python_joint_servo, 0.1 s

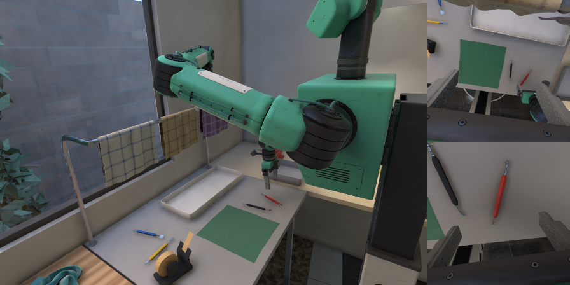R joints 19 49 -46 124 52 -101 52, 373 -250 115, -13 -1 -99, 7 -100 0, 110. L joints 109 9 -90 76 108 -97 69, 602 -45 527, 0 0 -100, 0 -100 0, 110. Torso joints 792. Base. Camera -40 773 730, 56 -75 -34, -81 -58 -5
right.servo_j([0.324, 0.849, -0.798, 2.164, 0.915, -1.759, 0.900])
right.gripper.move(0.110)
left.servo_j([1.910, 0.151, -1.572, 1.328, 1.885, -1.699, 1.198])
left.gripper.move(0.110)
torso.move(0.792)
base.move(0.000, 0.000, 0.000)

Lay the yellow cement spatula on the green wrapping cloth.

right.servo_j([0.357, 0.759, -0.887, 2.178, 0.812, -1.774, 0.934])
left.servo_j([1.909, 0.151, -1.573, 1.330, 1.884, -1.696, 1.199])
torso.move(0.794)
